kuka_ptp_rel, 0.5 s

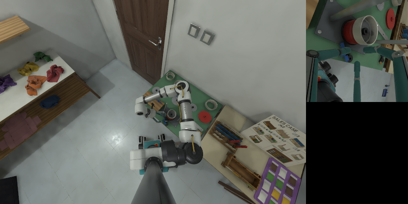R joints 96 11 -117 106 -86 108 55, 334 -135 109, -9 -70 -71, -73 -44 53, 33, tips 0 -23 199, 20 11 199, -20 12 199. Torso joints 318. Base. Camera 89 -11 1079, 39 -3 -92, -9 -100 0

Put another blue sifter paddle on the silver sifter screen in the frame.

PTP_REL {A1 -8.42, A2 -17.99, A3 -14.99, A4 -22.63, A5 5.94, A6 3.22, A7 8.17}
GRIP(33.4)
SET_base({forward 0.0, left 0.1, turn_left -0.05})
